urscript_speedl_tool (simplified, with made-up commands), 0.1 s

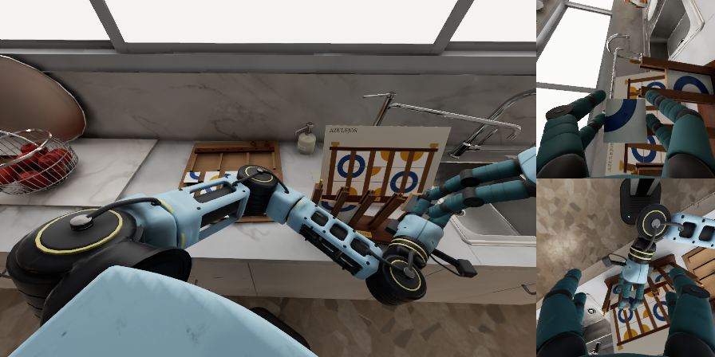R 305 225 117, 0 100 0, -85 0 52, 112, tips 19 -66 131, 19 66 131, -19 66 131, -19 -66 131. L 372 363 223, 73 7 68, 4 99 -15, 50, tips 18 33 131, 19 -33 131, -19 -35 131, -19 35 131. Base. Head 32 49. Camera 1531, 0 75 66, 100 0 0

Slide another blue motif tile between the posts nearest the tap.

right: speedl(in_tool([0.000, 0.000, 0.000, 0.00, 0.00, 0.00]), a=5)
right: rq_move(0)
right: set_thumb([0.000, 0.000, 0.000])
right: set_index([0.000, 0.000, 0.000])
right: set_middle([0.000, 0.000, 0.000])
right: set_ring([0.000, 0.000, 0.000])
left: speedl(in_tool([-0.036, 0.008, 0.078, 0.17, -0.02, 0.06]), a=5)
left: rq_move(140)
left: set_thumb([0.000, 0.000, 0.000])
left: set_index([0.000, 0.000, 0.000])
left: set_middle([0.000, 0.000, 0.000])
left: set_ring([0.000, -0.010, -0.005])
set_base([0.000, 0.000, 0.00])
set_head([0.00, 0.00])
